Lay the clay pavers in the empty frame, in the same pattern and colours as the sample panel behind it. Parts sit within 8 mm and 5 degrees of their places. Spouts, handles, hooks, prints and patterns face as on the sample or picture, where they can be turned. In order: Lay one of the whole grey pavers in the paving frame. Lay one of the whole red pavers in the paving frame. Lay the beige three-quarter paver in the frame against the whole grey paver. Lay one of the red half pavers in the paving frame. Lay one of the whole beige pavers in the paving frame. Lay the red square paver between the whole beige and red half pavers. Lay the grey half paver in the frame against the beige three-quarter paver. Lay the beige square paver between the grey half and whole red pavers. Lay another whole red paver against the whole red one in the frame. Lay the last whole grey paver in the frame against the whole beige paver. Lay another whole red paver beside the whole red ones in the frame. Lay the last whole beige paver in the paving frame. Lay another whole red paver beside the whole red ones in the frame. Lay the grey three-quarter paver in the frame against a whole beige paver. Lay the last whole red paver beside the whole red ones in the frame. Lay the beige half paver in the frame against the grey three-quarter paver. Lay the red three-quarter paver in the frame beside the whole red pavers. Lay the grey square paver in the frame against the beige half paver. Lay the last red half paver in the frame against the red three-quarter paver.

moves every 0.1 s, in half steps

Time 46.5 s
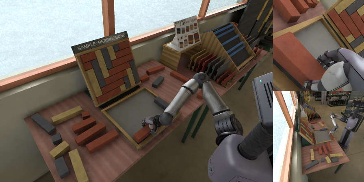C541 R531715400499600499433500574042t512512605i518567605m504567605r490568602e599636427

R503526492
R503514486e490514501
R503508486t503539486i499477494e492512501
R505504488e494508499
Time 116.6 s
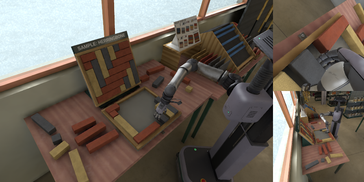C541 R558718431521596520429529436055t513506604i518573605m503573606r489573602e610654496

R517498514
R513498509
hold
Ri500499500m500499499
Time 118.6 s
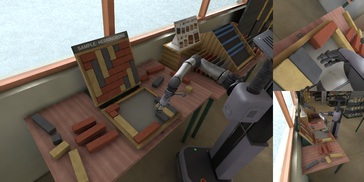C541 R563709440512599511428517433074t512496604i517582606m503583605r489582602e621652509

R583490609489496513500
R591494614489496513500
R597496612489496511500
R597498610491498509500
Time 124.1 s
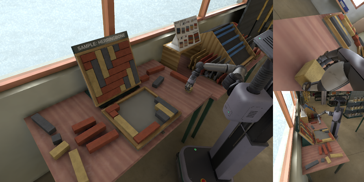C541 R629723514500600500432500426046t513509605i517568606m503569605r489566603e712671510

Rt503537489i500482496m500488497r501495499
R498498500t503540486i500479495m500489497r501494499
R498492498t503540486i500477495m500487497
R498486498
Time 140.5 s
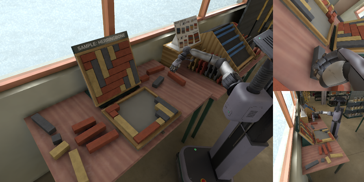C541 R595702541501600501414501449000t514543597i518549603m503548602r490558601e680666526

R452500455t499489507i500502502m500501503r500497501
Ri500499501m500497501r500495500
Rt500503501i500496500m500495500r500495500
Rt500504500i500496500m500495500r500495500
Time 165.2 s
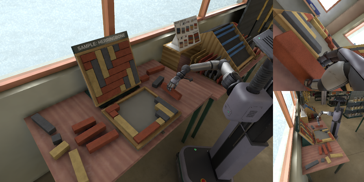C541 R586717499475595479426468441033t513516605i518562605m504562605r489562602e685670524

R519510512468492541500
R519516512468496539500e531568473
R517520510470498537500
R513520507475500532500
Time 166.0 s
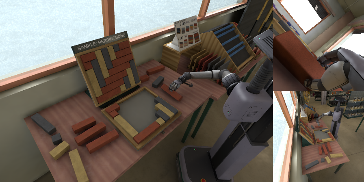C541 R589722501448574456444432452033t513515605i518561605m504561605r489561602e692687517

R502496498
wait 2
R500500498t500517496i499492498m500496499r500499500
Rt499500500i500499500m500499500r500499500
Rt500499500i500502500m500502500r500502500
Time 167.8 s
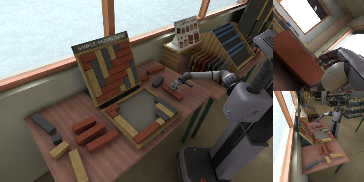C541 R589722501448573456444432453059t513502604i518574605m504573605r489574602e692688517

R504498502
R508498505t499505501
R513500509
R515498512t500505501
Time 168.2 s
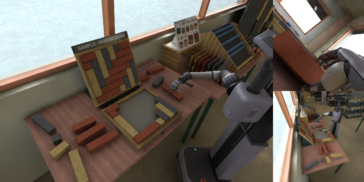C541 R590722502448573456444432453057t512504605i518574605m504573605r489574602e693688516

R517498514
R517496514t500505500
R515492512502500498500
R511486507507500493500
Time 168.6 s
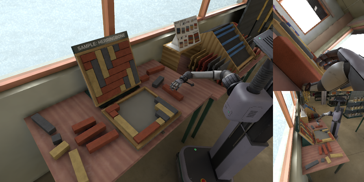C541 R593722505448573456444432452053t512508605i518574605m504573605r489574602e694687516

R508478503512500485500t500499500
R500468498518500478500t500497500
R493462493525500470500
R487462489532500465500
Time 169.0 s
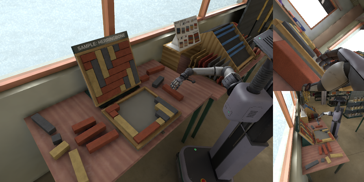C541 R593718505458583464436444446055t512506605i518574605m504573605r489574602e695680518

R484464484534500461500
R482470482534500461500
R482478482534500461500
R484488484534500461500
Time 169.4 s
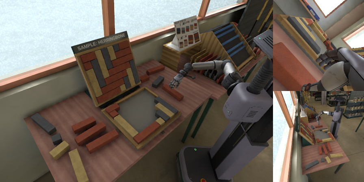C541 R592714503477595481428470438055t512505605i518574605m504573605r489574602e690668523

R485496486534500459500
R487502489532500463500
R491506491527502469500
R493506493520502478500
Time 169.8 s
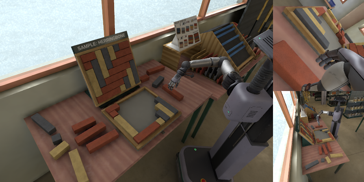C541 R590714502496600497424495435055t512505605i518574605m504573605r489574602e682663526

hold
hold
R500498498
hold
hold
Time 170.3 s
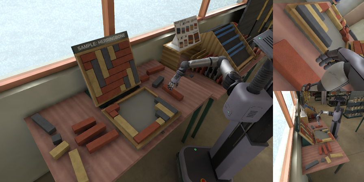C541 R590715502500600500424500435055t512505605i518574605m504573605r489574602e680662526

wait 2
R500506500t501502500i500498500m499499500r500499500
R500514500500502500500t501509500i500494500m500497500
R502524500t501503500i500498500m500499500
R502530498t500499500i500501500
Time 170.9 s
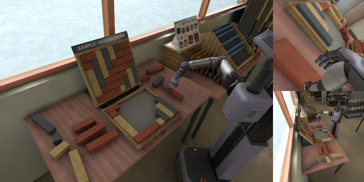C541 R590717503500600500423500436048t513510605i518570605m504572605r489573602e680662526

R502538498500502498500
R500542498
R500538498
R498528498
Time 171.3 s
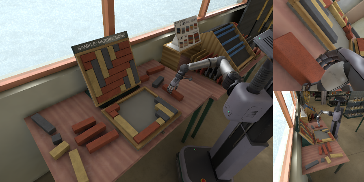C541 R591723503500600500423500437053t512507605i518572605m504572605r489573602e679662526

hold
R500508498
hold
hold
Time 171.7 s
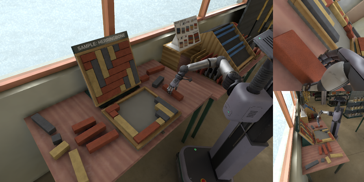C541 R591725503500600500423500437053t512507605i518572605m504572605r489573602e678662526

hold
Rt500503500i500496500m500496500r500495500
Rt500504500i500495500m500495500
Ri500495500r500495500
Rt500504500i500495500m499500500r500495500
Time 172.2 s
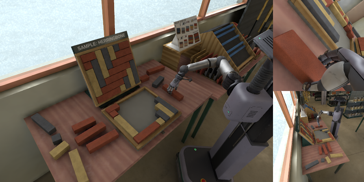C541 R590725502500600500423500437047t513509605i518569605m504569605r489569602e678662526

Ri500498500m500499500r500495500
Rt501516498i499492499m500495499r500498500
R500498500t502527494i499486498m500492498r500497500
Rt502530492i499483497m500491498r501496500
Rt502530492i500482497m500489498
Ri500481497
hold
R500494498t502530492r500495499
R500490498
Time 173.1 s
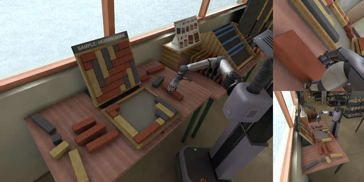C541 R590725503500600500423500437043t513512605i518567606m503567605r490568602e678662526

R500482498
R500474498
R500460498
R500446496
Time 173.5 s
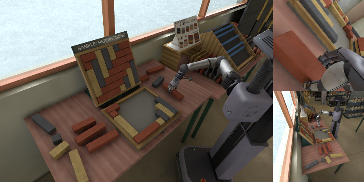C541 R591722503501600500423501437043t513512605i518567606m503567605r490567602e679663526

R500430496
R500424496
R500424498
R500430498
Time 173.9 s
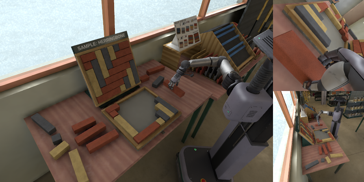C541 R590712503500600500423500437043t513512605i518567606m503567605r490567602e680662526

R500438498
R502448496
R502460496
R502470496
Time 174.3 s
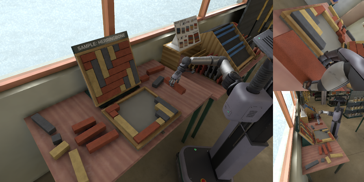C541 R590706503500600500423500437043t513512605i518567606m503567605r490567602e680662526

R500480498
hold
hold
hold
hold
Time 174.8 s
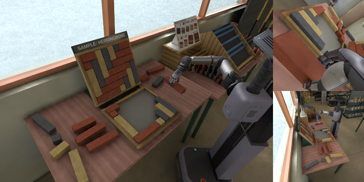C541 R590704503501600500423500437043t513512605i518567606m503567605r490567602e680662526

R487488491500504502500
R471484485500510502500
R454482479500516502500
R444482476502522500500
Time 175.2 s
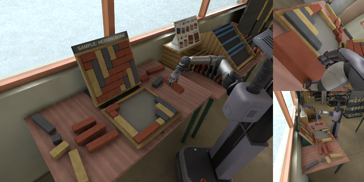C541 R586703501500600500419500441043t513512605i518567606m503567605r490567602e677662526

R437486471500526500500t500531491
R431488467500528500500
R425488462500532502500
R422488458500534500500
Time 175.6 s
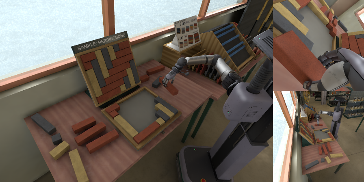C541 R575703497500600500411500454043t513512605i518567606m503567605r490567602e668660527

R422490454502536502500
R422490452502536502500
R425490448502536502500
R429490447500536502500
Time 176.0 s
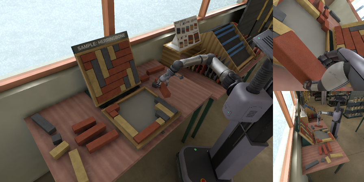C541 R562703490500600500404500472043t512512605i518567606m503567605r490567602e655658526

R431490443500536502500
R436490441500536502500
R438488439500536502500
R442490438500536500500
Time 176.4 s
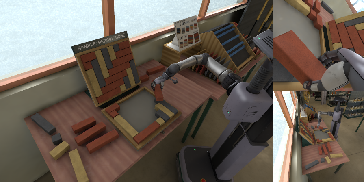C541 R552703481500600500400500491043t512512605i518567606m503567605r490567602e642656522

R444490434500536500500e416496457
R447490430500538502500e416496451
R449490426500538502500
R452490421502540502500
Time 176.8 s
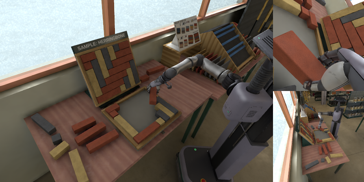C541 R544703472500600500400500508043t512512605i518567606m503567605r490567602e629655515

R454490415502540502500
R457490409502542502500
R460490403500542502500
R462490400500544500500e422494400
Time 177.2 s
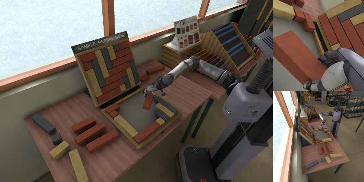C541 R535703457500600500406500533043t512512605i518567606m503567605r490567602e615653503

R467488394500544502500e425500390
R471490389500546500500
R477490385500544502500
R481490386500544500500
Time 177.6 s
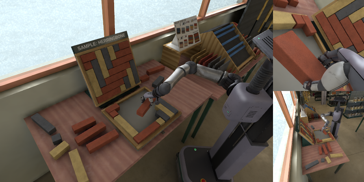C541 R530703440500600500416501555043t512512605i518567606m503567605r490567602e604653485

R487490394502540502500
R492490405502536500500
R496490419502530502500e482508396
R499490434500524502500
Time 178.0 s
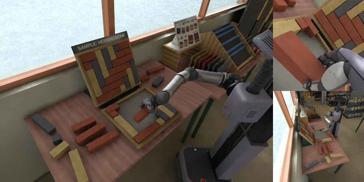C541 R528703427501600500427500568043t512512605i518567606m503567605r490567602e599653466

R501490452500516502500
R503492466500510500500
R504492480
hold
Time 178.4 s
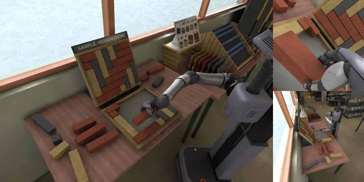C541 R528703420500600500432500574043t512512605i518567606m503567605r490567602e598654457

hold
hold
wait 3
R506488501
hold
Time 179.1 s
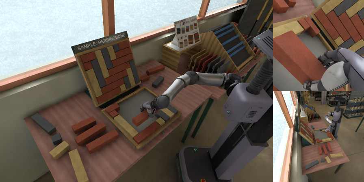C541 R528703420500600500432500574043t512512605i518567606m503567605r490567602e598654457

hold
hold
hold
R508498499498500502500
R510510499496498504500
